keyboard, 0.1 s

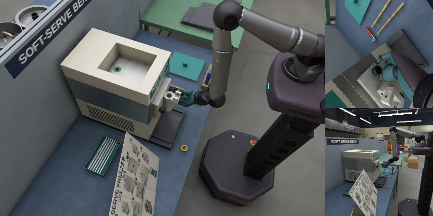R 92 934 719, -94 2 35, 14 94 31, 4, tips 0 34 125, 31 60 125, 6 45 70, -10 42 62, -21 41 56. Base. Camera 1188, 3 83 55, 100 -4 0

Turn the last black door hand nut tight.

> w1 x4 thumb 1 0 -1 index -1 0 0
